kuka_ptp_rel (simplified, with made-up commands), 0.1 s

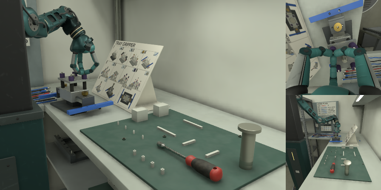R joints 45 35 67 -39 -93 -105, 385 -402 148, 0 0 -100, 58 82 0, 4, tips 0 -11 136, 9 5 137, -9 5 137. Torso joints 842. Base. Camera -711 -10 361, 82 -51 -26, -53 -85 0

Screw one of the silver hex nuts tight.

GRIP(7.6)
SET_thumb({thumb_x 0.0, thumb_y -1.6, thumb_z -0.4})
SET_index({index_x 2.0, index_y 1.0, index_z 0.1})
SET_middle({middle_x -2.0, middle_y 1.0, middle_z 0.1})
